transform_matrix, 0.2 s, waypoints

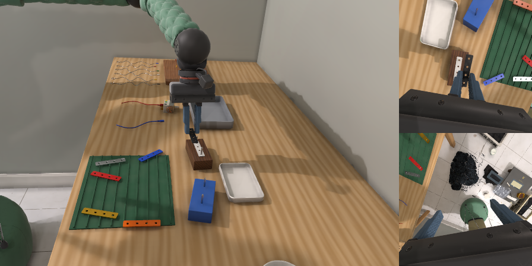R 641 18 269, 0 0 -100, 0 -100 0, 110. L 890 454 92, 21 -14 -97, -61 -79 -2, 15. Camera 1376 -110 498, -55 68 -49, 74 66 8
right matrix: 1.000 0.001 -0.002 0.641 0.001 -1.000 -0.003 0.018 -0.002 0.003 -1.000 0.269; gripper: 0.110
left matrix: 0.762 -0.614 0.206 0.890 -0.598 -0.789 -0.139 0.454 0.248 -0.018 -0.969 0.092; gripper: 0.015

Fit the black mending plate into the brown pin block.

right matrix: 1.000 0.001 -0.001 0.641 0.001 -1.000 -0.001 0.018 -0.001 0.001 -1.000 0.268
left matrix: 0.784 -0.586 0.207 0.895 -0.571 -0.810 -0.133 0.474 0.245 -0.014 -0.969 0.081; gripper: 0.000
